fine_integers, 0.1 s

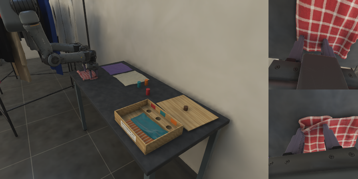R 441 -81 776, 0 0 -100, -100 -2 0, 46. L 441 97 776, 0 0 -100, -100 -2 0, 44. Base. Camera 16 -1452 1402, 47 74 -48, 85 -53 1
44071,-8122,77632,22431,-21960,49,4578,44086,9749,77647,22429,-21943,-41,4365,0,0,0

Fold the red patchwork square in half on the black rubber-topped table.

44069,-8122,77132,22447,-21961,60,4278,44085,9750,77247,22434,-21942,-20,4365,1,-1,0
